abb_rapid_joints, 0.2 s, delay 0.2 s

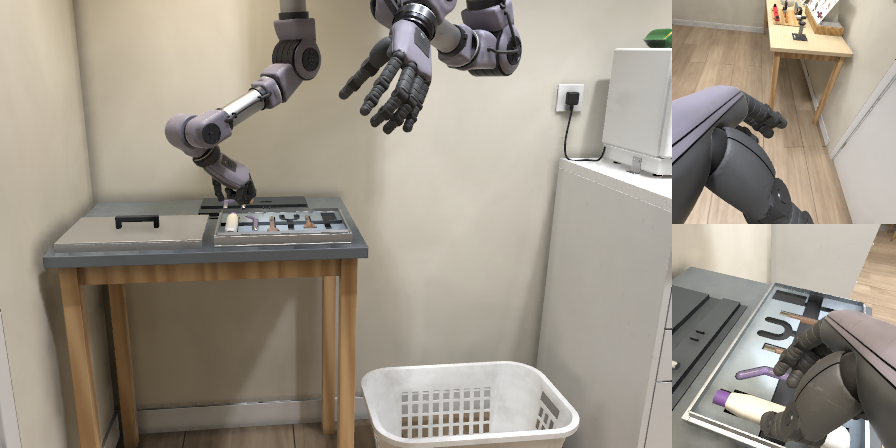R joints -11 -1 79 2 -108 -128, 138 -305 92, -24 -42 -87, -76 64 -10, 34, tips 15 21 125, 23 73 126, 5 68 124, -11 40 66, -27 38 59. L joints -27 3 136 -10 -65 80, 370 293 369, 50 -42 -76, -49 -86 16, 96, tips 15 12 123, 26 -105 124, 5 -106 125, -16 -106 122, -40 -102 103. Torso joints 737. Base. Camera 1023 855 439, -71 -65 -28, -68 73 1
T_ROB_R: MoveAbsJ [-11.4,-0.7,78.8,2.3,-107.8,-128.4], vmax, fine, tool0;
T_ROB_R: g_MoveTo 34.5;
T_ROB_R: Set_thumb [14.6,21.1,124.7];
T_ROB_R: Set_index [22.8,73.0,126.2];
T_ROB_R: Set_middle [5.0,68.1,123.6];
T_ROB_R: Set_ring [-11.3,40.4,65.7];
T_ROB_R: Set_little [-27.1,37.8,59.0];
T_ROB_L: MoveAbsJ [-26.9,2.7,135.9,-10.3,-65.0,79.7], vmax, fine, tool0;
T_ROB_L: g_MoveTo 96.0;
T_ROB_L: Set_thumb [15.0,12.0,123.1];
T_ROB_L: Set_index [25.9,-105.5,124.4];
T_ROB_L: Set_middle [5.0,-106.2,125.3];
T_ROB_L: Set_ring [-16.1,-106.4,121.7];
T_ROB_L: Set_little [-39.7,-102.0,103.2];
Set_torso [736.6];
Set_base [0.0,0.0,0.0];

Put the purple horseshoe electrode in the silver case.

T_ROB_R: g_MoveTo 70.1;
T_ROB_R: Set_thumb [15.6,-11.7,123.2];
T_ROB_R: Set_index [26.1,104.1,124.9];
T_ROB_R: Set_middle [5.0,43.5,77.7];
T_ROB_R: Set_ring [-11.5,40.0,65.2];
T_ROB_R: Set_little [-27.2,37.5,58.5];
T_ROB_L: Set_index [25.9,-105.4,124.4];
Set_base [0.1,0.1,0.0];
